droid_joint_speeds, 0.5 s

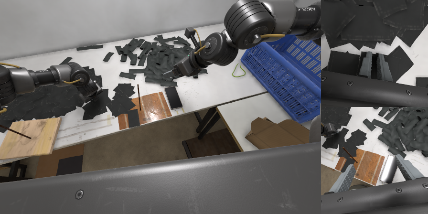R joints 99 39 -93 131 -60 -26 -43, 517 -114 286, 51 43 -74, 64 -77 0, 90. L joints 80 31 -114 82 -58 -33 0, 620 339 17, 39 28 -88, 63 -77 4, 13. Torso joints 735. Base. Camera 117 -8 665, 51 -6 -86, -12 -99 0

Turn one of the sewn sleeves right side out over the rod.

[0.00, 0.00, 0.00, 0.00, 0.00, 0.00, 0.00, 0.18, 0.00, 0.00, 0.01, -0.01, 0.00, 0.02, -0.01, 1.00, 0.000, 0.000, 0.000, 0.000]
